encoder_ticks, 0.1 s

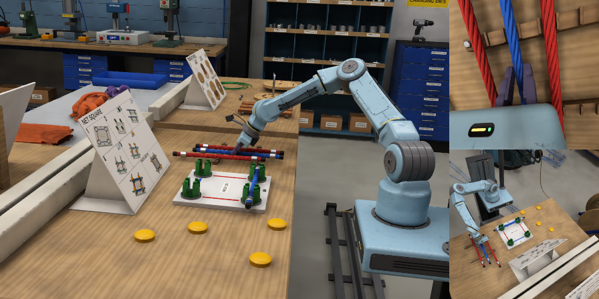R joints 71 60 57 94 125 -31 16, 605 -342 28, 55 0 -84, 0 -100 -1, 15. Torso joints 522. Camera 388 1427 616, 14 -94 -31, -99 -16 4
2856,2736,2694,3113,3471,1699,2235,15,522

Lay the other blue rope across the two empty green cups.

2861,2730,2703,3112,3484,1687,2232,8,522
